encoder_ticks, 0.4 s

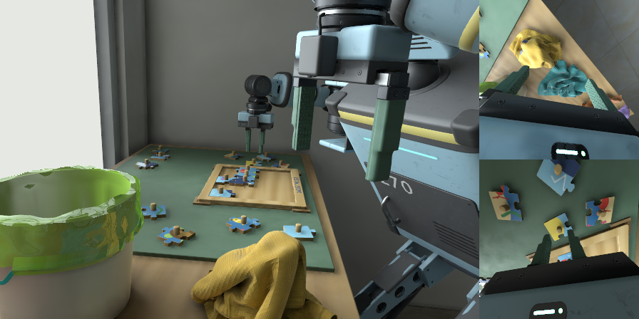R joints 127 131 -80 129 97 -97 -50, 201 -560 68, 0 1 -100, -75 66 0, 33. L joints 147 36 -74 93 109 -115 64, 507 187 261, 0 0 -100, 0 100 0, 110. Torso joints 230. Base. Camera 757 473 348, -42 -87 -26, -90 43 4
3495,3542,1139,3515,3150,941,1475,33,3718,2452,1206,3111,3288,736,2781,110,230,0,0,2048

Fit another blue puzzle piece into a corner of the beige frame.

3493,3544,1125,3518,3140,954,1476,33,3718,2452,1206,3110,3288,736,2781,110,230,0,0,2048
